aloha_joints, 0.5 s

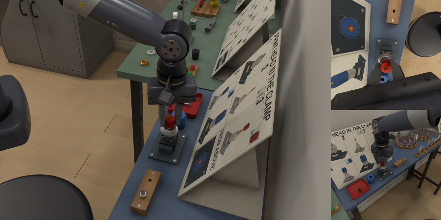R joints 35 46 67 0 67 73, 502 -310 100, 0 0 -100, -95 30 0, 27. Torso joints 499. Camera 231 -827 638, 34 68 -65, 91 -42 3
[0.611, 0.798, 1.164, -0.003, 1.177, 1.271, 0.24, 0.499]

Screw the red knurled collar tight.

[0.611, 0.797, 1.166, -0.001, 1.172, 2.388, 0.00, 0.499]
